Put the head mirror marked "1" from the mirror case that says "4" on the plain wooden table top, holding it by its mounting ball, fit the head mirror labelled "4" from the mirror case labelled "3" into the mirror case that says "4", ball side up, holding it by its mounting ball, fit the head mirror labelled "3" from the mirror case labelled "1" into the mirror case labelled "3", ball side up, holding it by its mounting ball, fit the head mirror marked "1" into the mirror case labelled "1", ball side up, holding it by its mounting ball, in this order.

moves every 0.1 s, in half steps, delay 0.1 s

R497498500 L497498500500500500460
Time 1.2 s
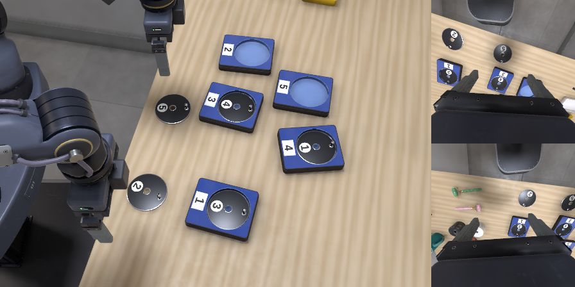C559 R453662319500600500501500600110e385576290 L469667406500600500501500600110e403578435

L506500497500500497460
L517504495499502496460
L540512487499502490500
R499500501 L564518478498504486460
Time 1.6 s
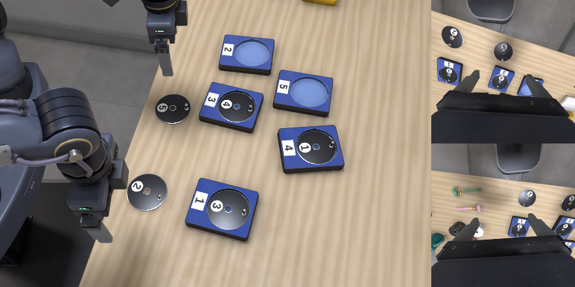C559 R453661319500600500501500600110e385576290 L474668405503600500502500600090e405579434

L586524469498506480460
L601528465496506476460
L610530462497506473460
L610530462497506473473
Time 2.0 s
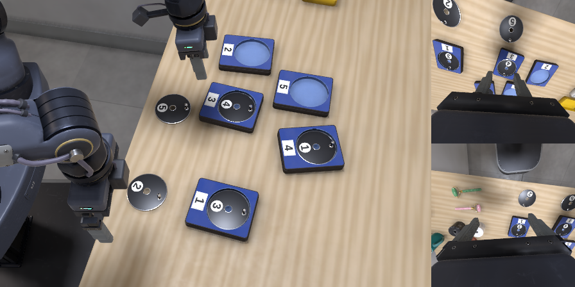C559 R453662319500600500501500600110e385576290 L494674398518598497506501600033e417585428

L611530461497508473500
L611528461497508473500
L611528461497508473500
L611528461497506473500
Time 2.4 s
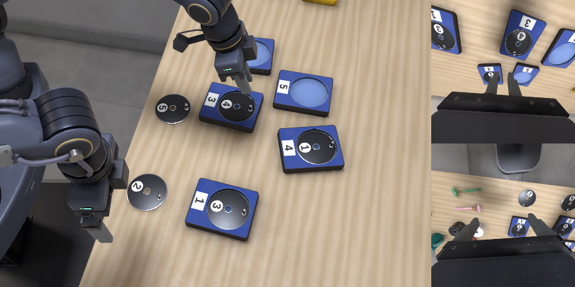C559 R453662319500600500501500600110e385576290 L519681389536593494512502599020e429595422

L611528461497506473500
L611528461498506472500
L611532461498508472500
L607538462497508473500
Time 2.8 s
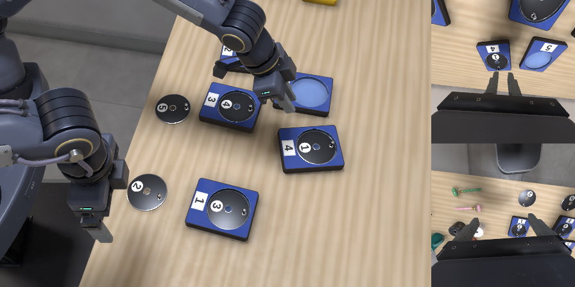C559 R453662319500600500501500600110e385576290 L540687382550586491516501599020e441610414

L596548467497508473500
L584558470497506473500
L566560476496504479500
L541550486498504486500
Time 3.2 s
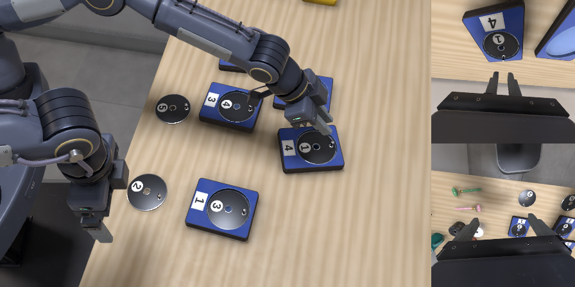C559 R453662319500600500501500600110e385576290 L559700376564576486521500598020e449631408

L520530495
L506512500
hold
hold
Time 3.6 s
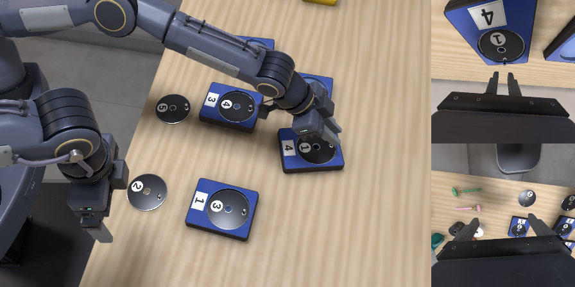C559 R453662319500600500501500600110e385576290 L560703375565575486522500598020e450637407

hold
hold
L497496500
L496496501
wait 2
L499500501
L499510501499500499500
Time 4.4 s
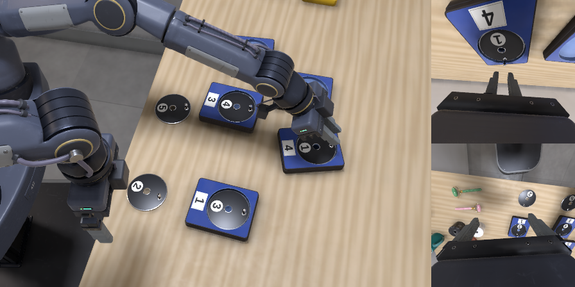C559 R453662319500600500501500600110e385576290 L560703375565575486522500598020e450636407

L498524504
L498530504
L497528503
L497518500
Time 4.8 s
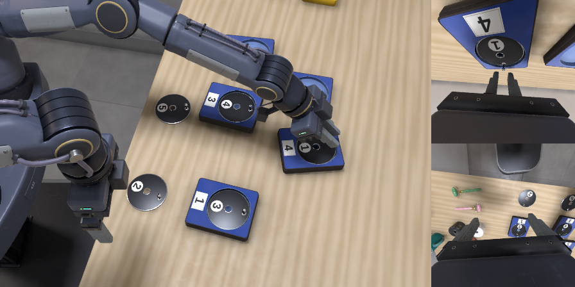C559 R453662319500600500501500600110e385576290 L560708375565574485522500598020e451640407

L499508501
L499502501
L496500501
hold
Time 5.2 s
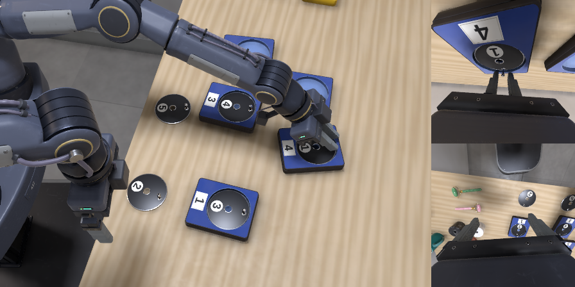C559 R453662319500600500501500600110e385576290 L561710376566574485522500598020e451641407

L497498500500498500480
hold
L497498500500500500500
hold
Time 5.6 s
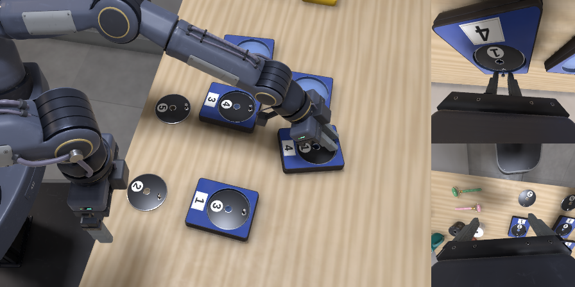C559 R453662319500600500501500600110e385576290 L560710375565574486521500598008e451641407

hold
hold
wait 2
L497490503
L497482503
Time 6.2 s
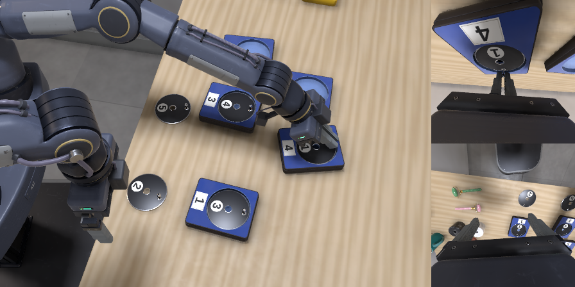C559 R453662319500600500501500600110e385576290 L560709376565574485521500598006e451640407

L497472500
L494464500
L477456499
L453456497
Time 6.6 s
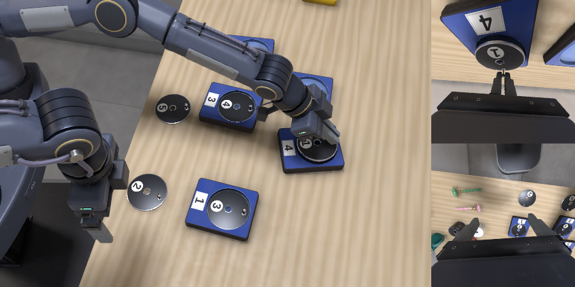C559 R453662319500600500501500600110e385576290 L559703375566574485521500598006e450634408

L422470494
L400488490
L386498490
L380500489
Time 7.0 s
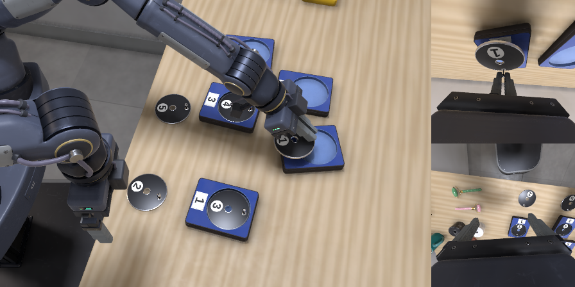C559 R453662319500600500501500600110e385576290 L541699373566574485522500598006e441612405

L379500491
L380502492
L401520494
L424540495
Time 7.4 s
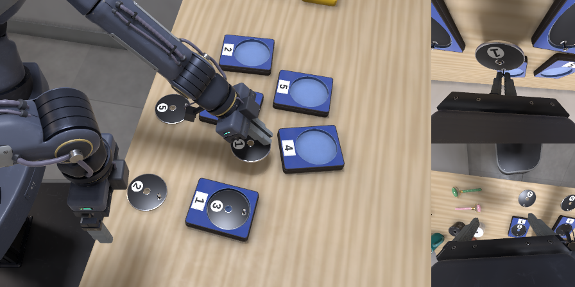C559 R453662319500600500501500600110e385576290 L518700371566574485522501598006e427599392

L456556497
L480558499
L496544501
L499524501
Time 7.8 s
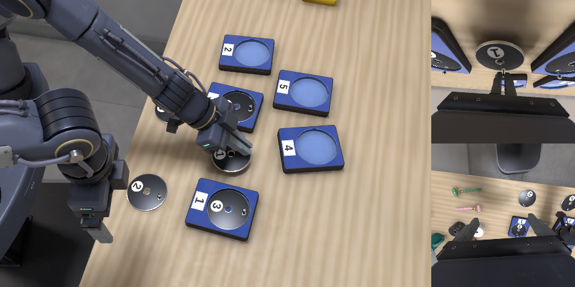C559 R453662319500600500501500600110e385576290 L512711371565574485521500598006e427605383

L499510501
L499506501
L499502501
R499498501
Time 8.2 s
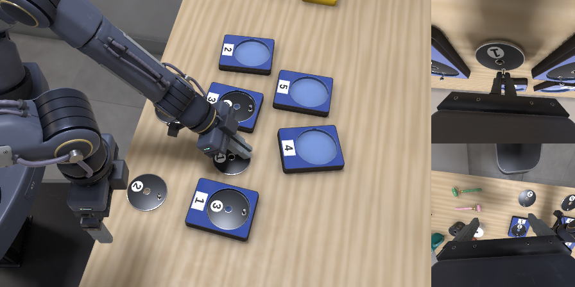C559 R453662319500600500501500600110e385576290 L512713371565574485522500598006e428606382

hold
hold
L497498500500500500514
hold
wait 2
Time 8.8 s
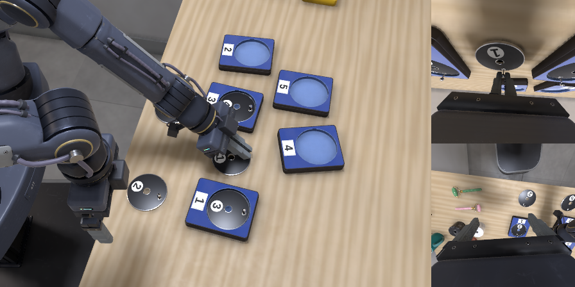C559 R453662319500600500501500600110e385576290 L512713371565574485522500598010e428606382

hold
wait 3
L499490501
L498478504
L498458507500508500500
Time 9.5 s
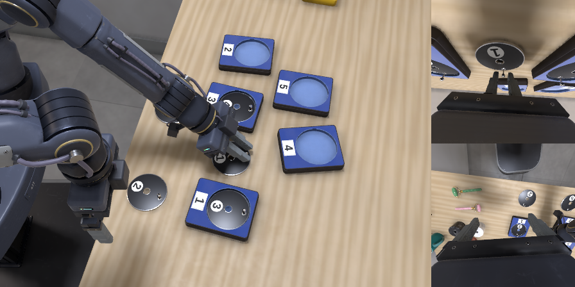C559 R453662319500600500501500600110e385576290 L512712371565574485522500598020e427605383

L500444514500514500500
L502446534500522500500
L504456554500526500500
L507476568500526500500
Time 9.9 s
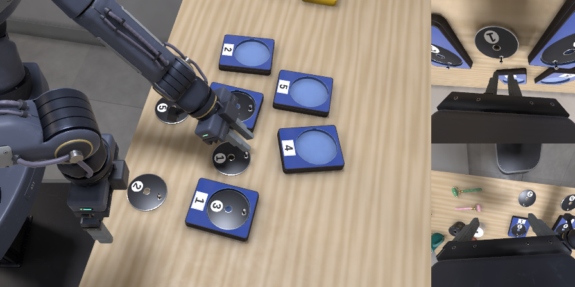C559 R453662319500600500501500600110e385576290 L513702377563574477534500594020e429596404

L508490570500524500500
L507500568500524500500
L508500570499524499500
L505502569499522499500
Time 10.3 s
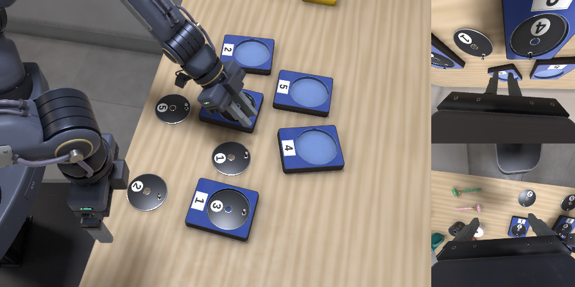C559 R453662319500600500501500600110e385576290 L514701391558574467550499587020e432602439

L505504558499520499500
L503510541499516501500e493566597
L501510521499510501500e497542549
Le500518517
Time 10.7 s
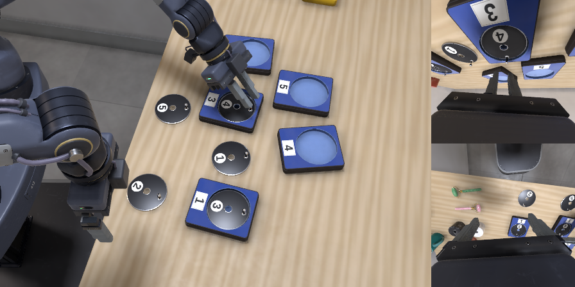C559 R453661319500600500501500600110e385576290 L515702400554574461559500581020e431614460

L497498500
hold
hold
L499510499
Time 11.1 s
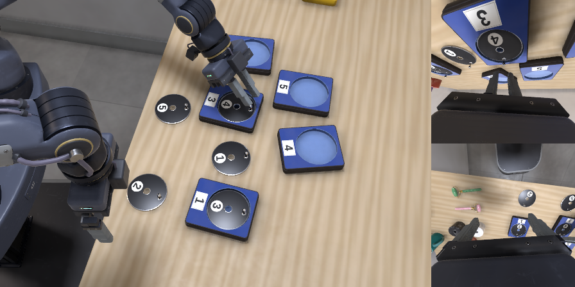C559 R453661319500600500501500600110e385576290 L515703400554574460560500580020e430615461

L499524499
L499530499500498500500
L497528500
L497518500
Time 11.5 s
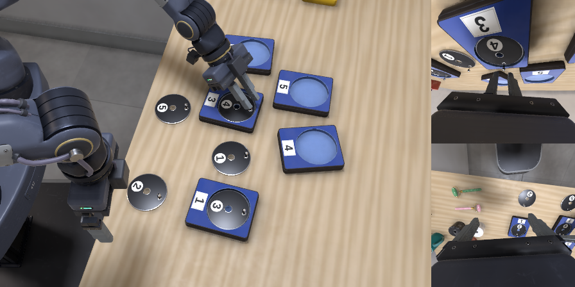C559 R453661319500600500501500600110e385576290 L515708400554574460559500581020e433617459

L497510500
L500502500
hold
hold
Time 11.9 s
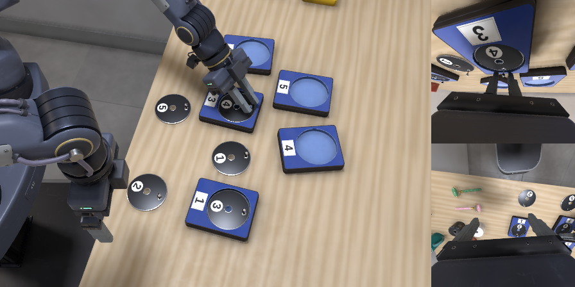C559 R453661319500600500501500600110e385576290 L515710400554574461559500581020e433617459

L499498499499500499480
hold
L497500500500500500500
hold
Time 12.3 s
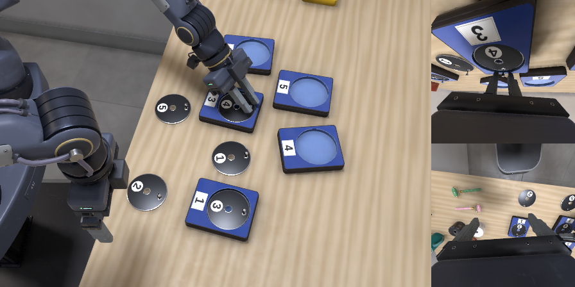C559 R453661319500600500501500600110e385576290 L515710400554574460559500581008e433618459

hold
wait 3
L497492500
L497484500
L499470499
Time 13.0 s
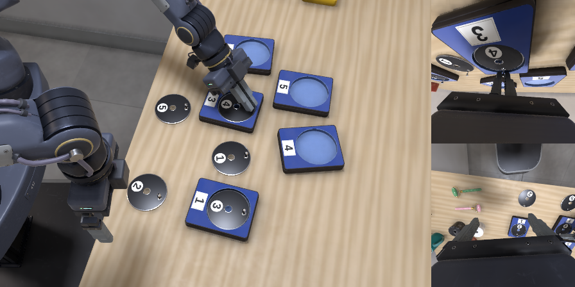C559 R453662319500600500501500600110e385576290 L515709400554574460559500581006e433617459

L502462496
L516458491500496500500
L536460480500490500500
L562472464500484500500
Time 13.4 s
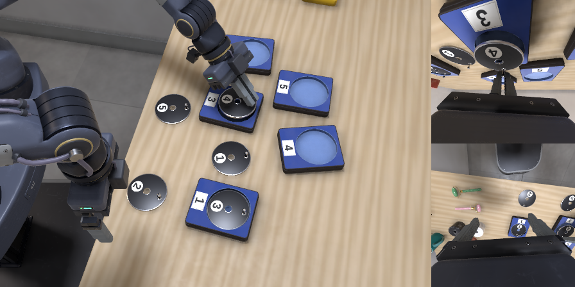C559 R453661319500600500501500600110e385576290 L518702399555574461557500582006e432614457

L582486453500480500500
L592494446500478500500
L596496445501478499500
L596496445501478499500
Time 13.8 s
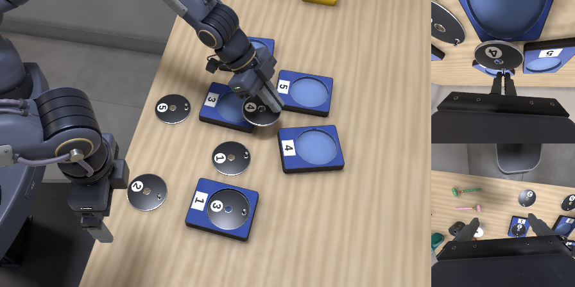C559 R453662319500600500501500600110e385576290 L535699390559574469546501589006e442618439

L593498448500478497500
L589504449500478497500
L582512453500480500500
L558522468500484500500
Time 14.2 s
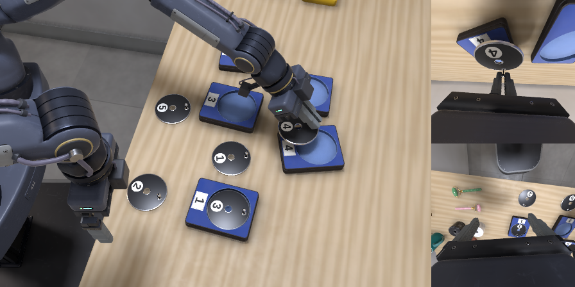C559 R453661319500600500501500600110e385576290 L554700379563574478532500595006e450632420

L530530485500490497500
L510520496
hold
hold
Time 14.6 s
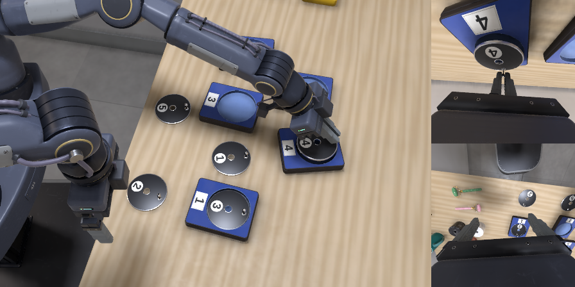C559 R453662319500600500501500600110e385576290 L561705375565574482526500597006e452640413

hold
L499508501
L499516501
L497520500
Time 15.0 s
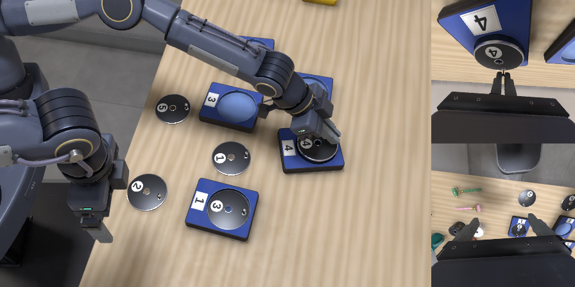C559 R453662319500600500501500600110e385576290 L561707375565574482526500596006e452642413

L497516503
L496514501
L496510501
hold
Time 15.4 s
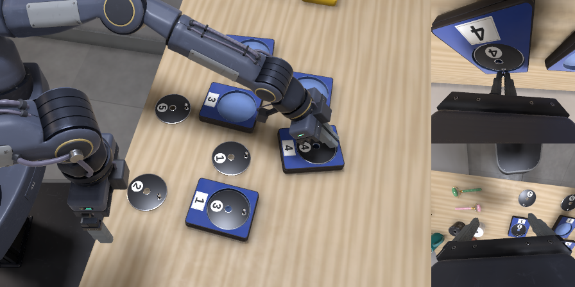C559 R453661319500600500501500600110e385576290 L560710375565574482526500596006e452643413

hold
hold
L499500501
L499500501500500500514
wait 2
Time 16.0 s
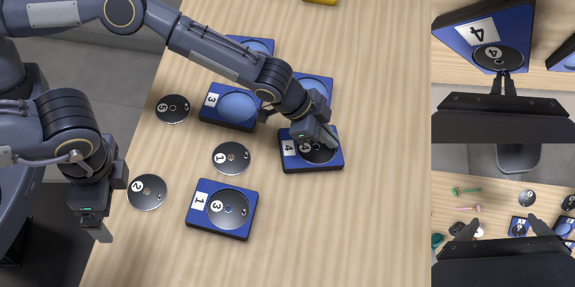C559 R453662319500600500501500600110e385576290 L561710375565574482526500596006e452643413

hold
hold
hold
hold
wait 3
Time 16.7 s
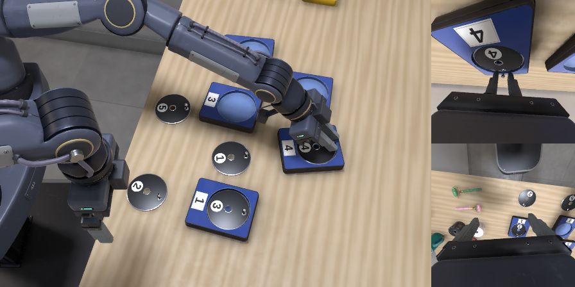C559 R453661319500600500501500600110e385576290 L561710376565574482526500597020e452644413

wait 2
L497486500
L494474500500500503500
L485458492501500507500
L471450481504500513500
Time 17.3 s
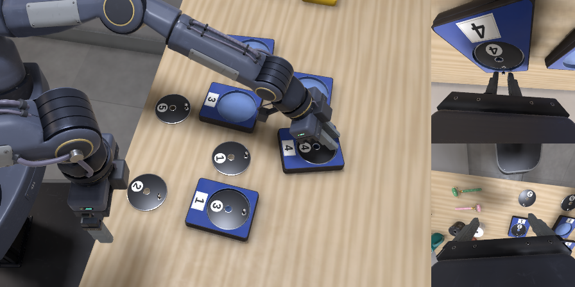C559 R453662319500600500501500600110e385576290 L560707375564575482526500597020e452641413

L446458460507500519500e493460484
L424478443508502526500
L411494432508502529500
L407500431508502529500
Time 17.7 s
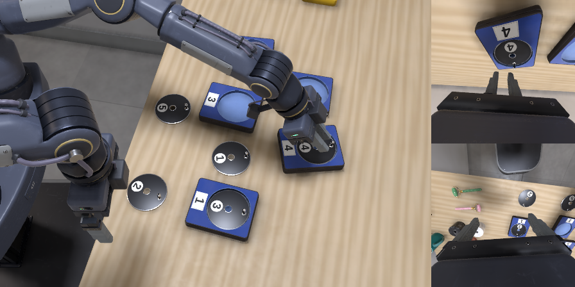C559 R453662319500600500501500600110e385576290 L546700364550585486527500596020e449632409

L406506429509500527500
L407504431509500527500
L404502428508502529500
L407504434506502527500
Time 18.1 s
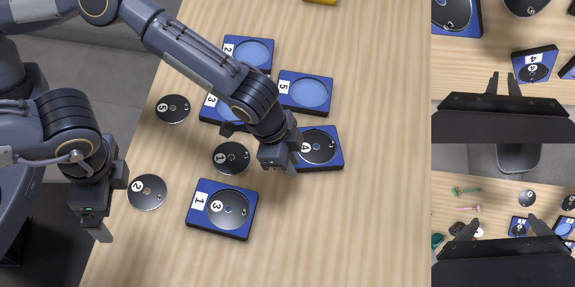C559 R453662319500600500501500600110e385576290 L530701351535593491527499596020e446627400

L411504435508502526500
L417506438506502524500
L435508451505500520500
L454512469504500516500
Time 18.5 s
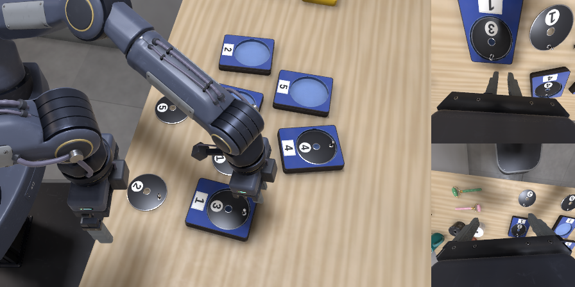C559 R453662319500600500501500600110e385576290 L513702338518598495528500596020e444628391

L478508488
L490504495
hold
hold
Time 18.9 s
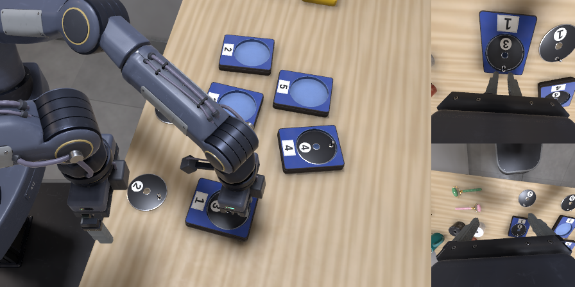C559 R453662319500600500501500600110e385576290 L509704335513599496528500596020e444630388

L497512503
L497524503
L498530504
L500526503
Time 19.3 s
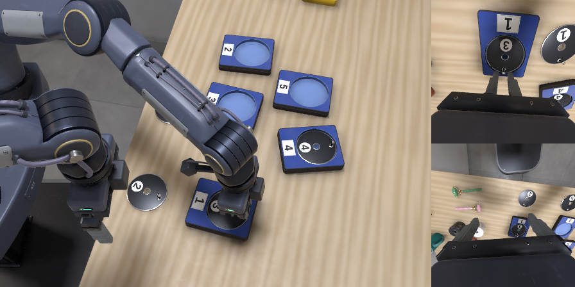C559 R453662319500600500501500600110e385576290 L509708335513599496528500596020e444632388

L499518501
L497508500
hold
L497500503
